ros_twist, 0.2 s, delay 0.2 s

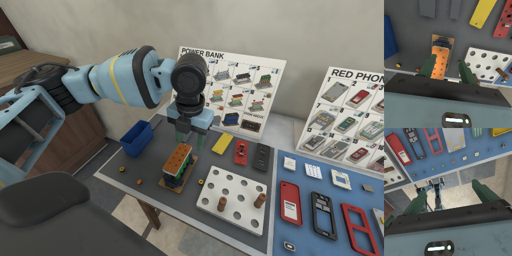R 371 -313 229, 0 0 -100, 0 -100 0, 110. L 474 190 116, 0 1 -100, 2 -100 -1, 55. Base. Head 28 43. Camera 204 39 463, 64 34 -68, 47 -88 0

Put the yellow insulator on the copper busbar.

right_twist: {linear: {x: 0.000, y: 0.000, z: 0.000}, angular: {x: 0.00, y: 0.00, z: 0.00}}
right_gripper: {position: 0.110}
left_twist: {linear: {x: 0.190, y: -0.091, z: -0.051}, angular: {x: 0.02, y: -0.01, z: -0.16}}
left_gripper: {position: 0.052}
cmd_vel: {linear: {x: 0.000, y: 0.000}, angular: {z: 0.00}}
head: {pan: 0.00, tilt: 0.00}
